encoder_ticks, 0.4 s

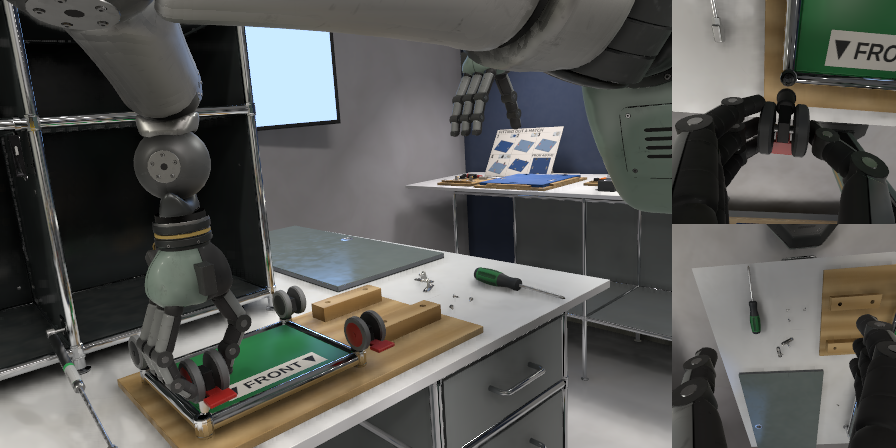R joints -39 146 63 115 -76 39 76, 455 -168 346, 0 0 -100, 0 100 0, 126, tips 0 -75 145, 23 74 147, 0 74 147, -23 74 147. L joints 122 77 -131 114 -77 2 -145, 420 441 112, 1 0 -100, -1 -100 0, 34, tips 0 26 144, 23 -26 147, 0 -26 147, -23 -26 147. Torso joints 829. Base. Camera -124 651 371, 78 -60 -19, -62 -78 -9
1608,3714,2760,3355,1182,2493,2910,126,0,-75,145,23,74,147,0,74,147,-23,74,147,3439,2922,553,3349,1167,2070,397,34,0,26,144,23,-26,147,0,-26,147,-23,-26,147,829,0,0,2048

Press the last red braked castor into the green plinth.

1608,3714,2761,3355,1182,2493,2911,126,0,-75,145,23,74,147,0,74,147,-23,74,147,3438,2918,555,3350,1167,2071,401,20,0,-9,127,23,-6,140,0,-4,140,-23,-5,140,829,0,0,2048
